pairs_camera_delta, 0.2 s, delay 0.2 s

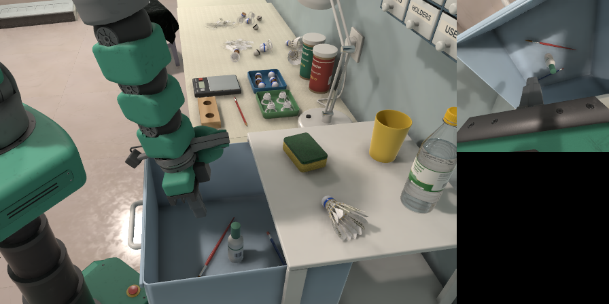R -55 111 709, 25 78 57, 2 -59 80, 0. Camera 1434, -1 -77 -64

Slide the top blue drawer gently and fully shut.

position x=-81 y=+44 z=-49 rotation rx=-0.3 ry=-9.4 rz=+3.4
